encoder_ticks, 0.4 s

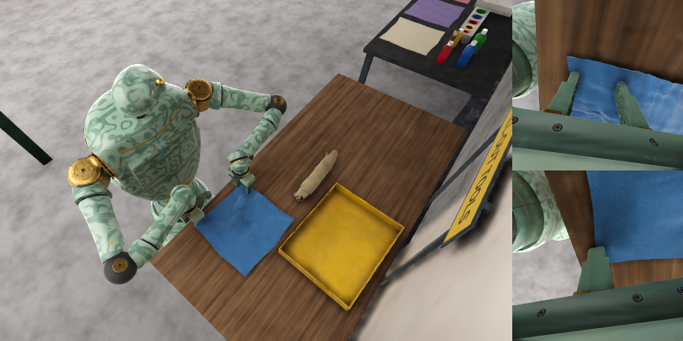R joints 86 27 -102 131 -145 103 -16, 311 -74 15, 0 0 -100, 100 1 0, 0. L joints 79 47 -92 131 100 -104 28, 355 167 16, 0 0 -100, 100 0 0, 48. Torso joints 263. Base. Camera 849 -242 1106, -39 39 -83, 76 65 -5
3023,2351,887,3537,402,3217,1866,0,2952,2585,996,3542,3181,867,2365,48,263,0,0,2048

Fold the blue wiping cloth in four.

3019,2351,883,3532,397,3211,1866,0,2945,2585,995,3537,3170,872,2359,48,263,0,0,2048
